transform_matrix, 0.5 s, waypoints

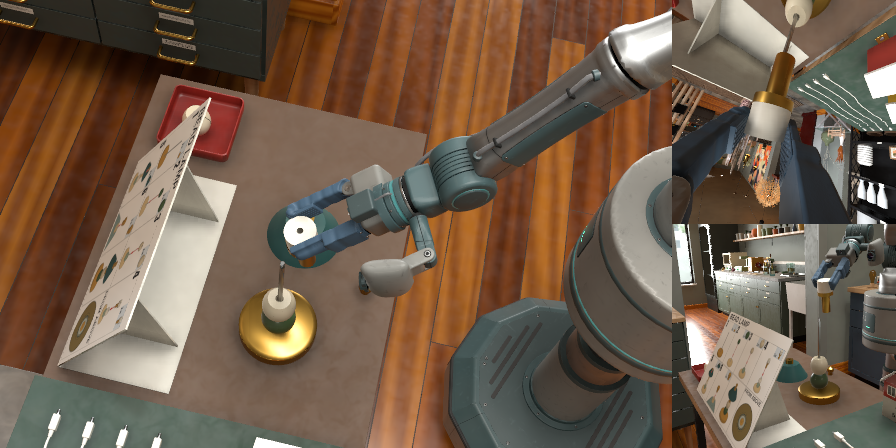R 480 484 1125, 55 60 -58, -74 68 0, 42. Base. Camera 187 976 2241, 22 -43 -88, -81 -58 8
matrix: -0.390 -0.735 0.554 0.480 -0.425 0.678 0.600 0.484 -0.817 -0.001 -0.577 1.125; gripper: 0.042
base: 0.000 0.000 0.000

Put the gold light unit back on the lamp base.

matrix: -0.243 -0.728 0.641 0.498 -0.268 0.685 0.677 0.491 -0.932 -0.007 -0.361 1.123; gripper: 0.034
